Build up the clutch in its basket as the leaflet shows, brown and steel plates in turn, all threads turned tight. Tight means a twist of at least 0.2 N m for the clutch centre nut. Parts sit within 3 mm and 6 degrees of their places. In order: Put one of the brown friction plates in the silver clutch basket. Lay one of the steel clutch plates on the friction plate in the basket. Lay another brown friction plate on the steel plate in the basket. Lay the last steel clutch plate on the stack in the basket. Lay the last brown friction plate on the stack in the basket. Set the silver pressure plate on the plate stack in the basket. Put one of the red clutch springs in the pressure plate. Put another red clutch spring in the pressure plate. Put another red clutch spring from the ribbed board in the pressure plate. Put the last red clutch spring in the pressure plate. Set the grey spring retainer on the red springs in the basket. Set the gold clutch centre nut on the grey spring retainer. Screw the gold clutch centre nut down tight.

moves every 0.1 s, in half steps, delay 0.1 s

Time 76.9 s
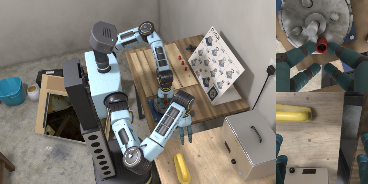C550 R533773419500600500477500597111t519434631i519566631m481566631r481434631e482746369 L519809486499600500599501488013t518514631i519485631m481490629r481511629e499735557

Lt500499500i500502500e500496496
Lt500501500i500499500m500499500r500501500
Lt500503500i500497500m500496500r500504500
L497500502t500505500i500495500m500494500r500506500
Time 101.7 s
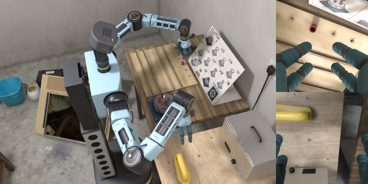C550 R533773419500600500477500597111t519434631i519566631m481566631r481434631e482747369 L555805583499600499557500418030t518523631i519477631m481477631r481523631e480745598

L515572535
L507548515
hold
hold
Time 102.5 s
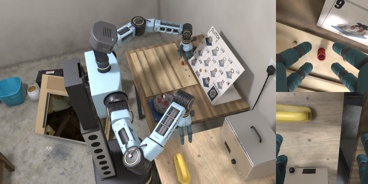C550 R533773419500600500477500597111t519434631i519566631m481566631r481434631e482746369 L559818591500600500557500418030t518523631i519477631m481477631r481523631e483751595

L497514499500502500500
L497528499
L498536501
L498536501t500494500i500506500m500506500r500494500
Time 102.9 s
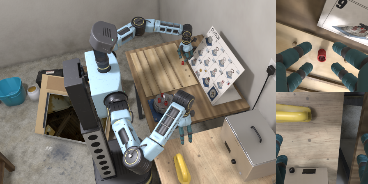C550 R533773419500600500477500597111t519434631i519566631m481566631r481434631e482746369 L559820591499600500557500418030t518523631i519477631m481477631r481523631e484752595

L498530501t500489500m500511500r500489500
L498524501t500495500i500506500m500507500
Lt500495500i500506500m500505500r500495500
Lt500499500i500502500m500501500r500499500
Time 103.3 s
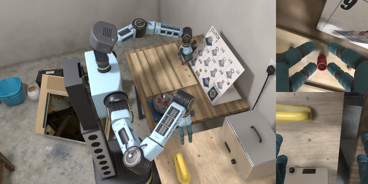C550 R533773419500600500477500597111t519434631i519566631m481566631r481434631e482746369 L559826592499600500556500417017t518515631i519482631m481484631r481515631e484755594

Lt500496499i500505498m500506498r500495498
hold
hold
Li500501499
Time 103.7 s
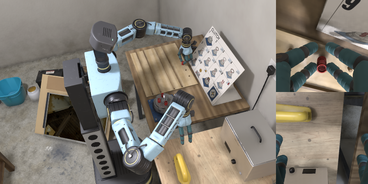C550 R533773419500600500477500597111t519434631i519566631m481566631r481434631e482746369 L559826592499600500556500417007t518511630i519489629m481485631r481515631e484755594

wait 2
L496484500
L496466498e496480505
L492444486e494466506
L487430468
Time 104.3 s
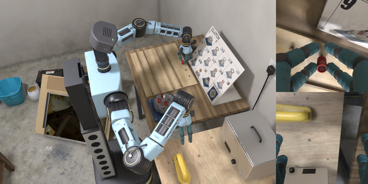C550 R533773419500600500477500597111t519434631i519566631m481566631r481434631e482746369 L559822591500600500556500417007t518511630i519488629m481485631r481515631e484752595

L475424438
L466426408
L457438381
L450448364500502500500
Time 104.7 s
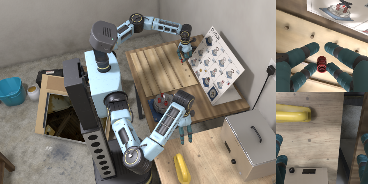C550 R533773419500600500477500597111t519434631i519566631m481566631r481434631e482746369 L555810578500600500556500417007t518511630i519488629m481485631r481515631e481745597

L447460354
L446470350
L445478348e521478470
L445482348e532478457
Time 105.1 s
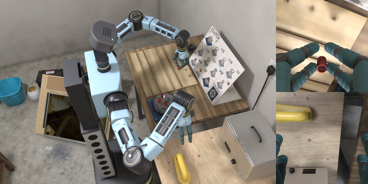C550 R533773419500600500477500597111t519434631i519566631m481566631r481434631e482746369 L547804553501600501556500417007t518511630i519488629m481485631r481515631e482741595

L445486348e537480449
L445490348e540482440
L444494349
L446496352
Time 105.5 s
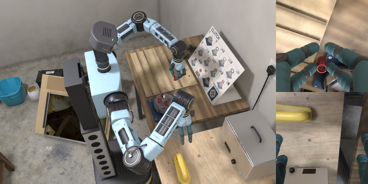C550 R533773419500600500477500597111t519434631i519566631m481566631r481434631e482746369 L538803528500600501556501417007t518511630i519488629m481485631r481515631e489738586

L450496366
L456498384
L465502409497502499500
L474502431
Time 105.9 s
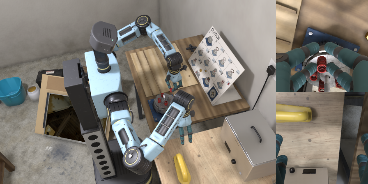C550 R533773419500600500477500597111t519434631i519566631m481566631r481434631e482746369 L532802509500600501556501417007t518511630i519488629m481485631r481515631e494737576

L484502458
L490500480498500501500
hold
hold
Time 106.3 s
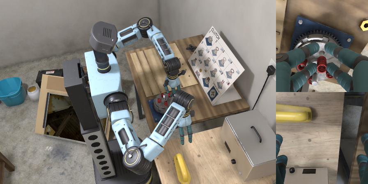C550 R533773419500600500477500597111t519434631i519566631m481566631r481434631e482746369 L529803502500600500555500417007t518511630i519488629m481485631r481515631e496737570

hold
L497500502
L495502503
L495504503
L495506503
L497510502
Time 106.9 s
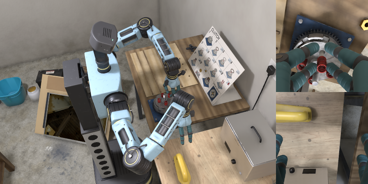C550 R533773419500600500477500597111t519434631i519566631m481566631r481434631e482746369 L529803502500600500555500417007t518511630i519488629m481485631r481515631e496737570

L497514502
L498516501
L498520501
L497520502
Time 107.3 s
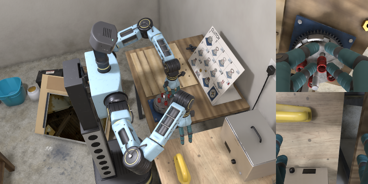C550 R533773419500600500477500597111t519434631i519566631m481566631r481434631e482746369 L529806502500600500555500417007t518511630i519488629m481485631r481515631e496738570

L497518502
L497514502
L498510501m500505498
Lt500503500i500497501m500502499r500498499
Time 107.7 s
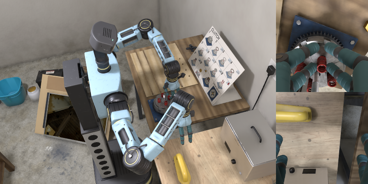C550 R533773419500600500477500597111t519434631i519566631m481566631r481434631e482746369 L529809502500600500555500417007t518511630i519488629m481485631r481515631e497739570

Lt500507501i500493502m500497500r500503500
Lt500510501i500490502m500494500r500507500
L497500502m500493500r500507500
Lm500495500r500505500
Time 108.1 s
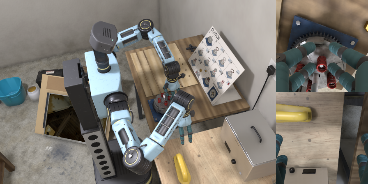C550 R533773419500600500477500597111t519434631i519566631m481566631r481434631e482746369 L529809502500600500555500417024t518520631i519480631m481480631r481520631e497740570

Lm500498500
hold
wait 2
L504484518
L511470540
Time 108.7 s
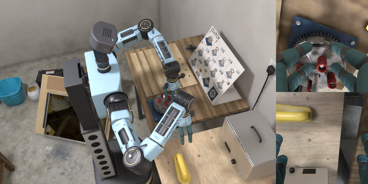C550 R533773419500600500477500597111t519434631i519566631m481566631r481434631e482746369 L529809503500600500555500417027t518522631i519478631m481478631r481522631e497740571

L524470577500504500500
L535480605500508500500
L545490630500514500500
L551496643500520500500e460504572
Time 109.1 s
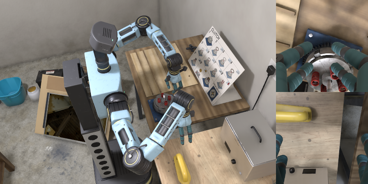C550 R533773419500600500477500597111t519434631i519566631m481566631r481434631e482746369 L535805518500600499552500415027t518522631i519478631m481478631r481522631e492739581

L554500650502526499500
L553500653502528499500
L553500653502530499500
L551500654502532499500
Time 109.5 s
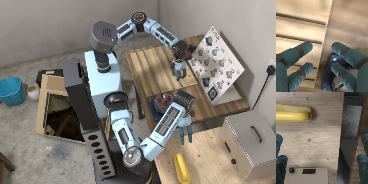C550 R533773419500600500477500597111t519434631i519566631m481566631r481434631e482747369 L544805543500600499538500408027t518522631i519478631m481478631r481522631e485741591

L553500653502532499500
L553500653502532499500
L553500653502530499500
L551500650502526499500
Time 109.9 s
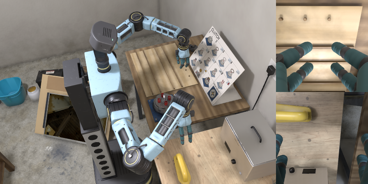C550 R533773419500600500477500597111t519434631i519566631m481566631r481434631e482747369 L553805568500600499521499402027t518522631i519478631m481478631r481522631e482744596

L548500637502520499500
L543500622502514499500
L535500598
L525500574
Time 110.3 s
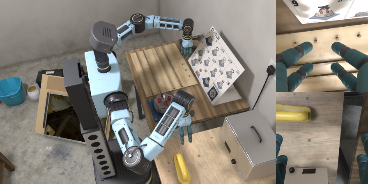C550 R533773419500600500477500597111t519434631i519566631m481566631r481434631e482747369 L561806590499600499511499401027t518522631i519478631m481478631r481522631e484747594

L514500545
hold
hold
L498500501501500497500
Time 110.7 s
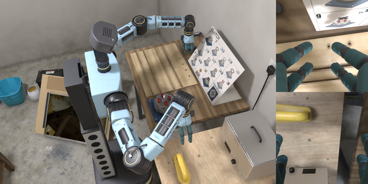C550 R533773419500600500477500597111t519434631i519566631m481566631r481434631e482747369 L563806595499600500511500401027t518522631i519478631m481478631r481522631e486748592

hold
hold
L497498499
hold
L495498503 B501500498
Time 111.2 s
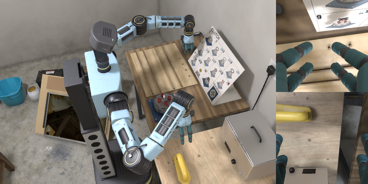C550 R533773419500600500477500597111t519434631i519566631m481566631r481434631e482747369 L563806595500600500511500401027t518522631i519478631m481478631r481522631e486748592

L492498505500498500500 B501500496
L487500510 B501501495
L482500513500496500500 B501501493
L478498518500496500500 B501501491
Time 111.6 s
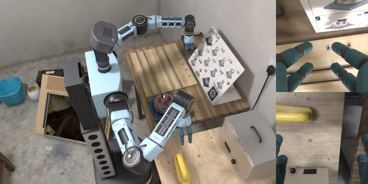C550 R533773418500600500478500598111t519434631i519566631m481566631r481434631e481747369 L564806595500600500510500401027t518522631i519478631m481478631r481522631e486747593

L475498520500494500500 B501501490
L472498522500494500500 B501502488
L468500525500494500500 B502502486
L466500528500492500500 B502502485
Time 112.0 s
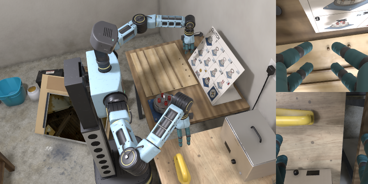C550 R530773416500600500482500598111t519434631i519566631m481566631r481434631e477747368 L564806595500600500510500401027t518522631i519478631m481478631r481522631e487747597

L463500532500492500500 B502502484
L460498534500492500500e465490531 B502502482
L457498536500490500500 B503503481
L453498539498490501500 B503503480
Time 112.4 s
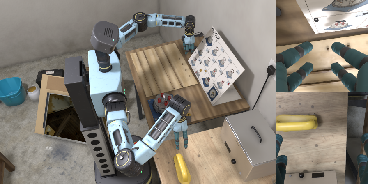C550 R527773412500600500487500599111t519434631i519566631m481566631r481434631e471746367 L564806594501600500510500400027t518522631i519478631m481478631r481522631e487746601

L453500541498490501500 B503503479
L449500543498490501500 B502502478
L448500542500488500500 B503503478
L447498543500488500500 B503503477
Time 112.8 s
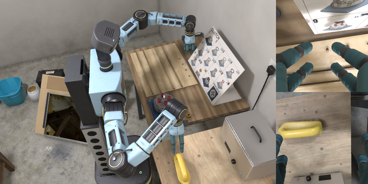C550 R523773407500600500493500600111t519434631i519566631m481566631r481434631e464746366 L564806594500600499509499400027t518522631i519478631m481478631r481522631e488746605

L446498545501488502500 B503503476
L445500548501488502500 B503503476
L445500548501488502500 B503503476
L445500548500486500500 B503503476
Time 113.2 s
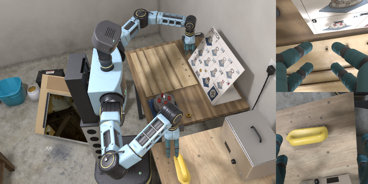C550 R518773402500600500500500600111t519434631i519566631m481566631r481434631e456746365 L565806594500600500509500400027t518522631i519478631m481478631r481522631e489746608

L445498548500486500500 B503503476
L444498547500488500500 B503503476
L444498547498488501500 B503503476
L446500545498488501500 B503503477
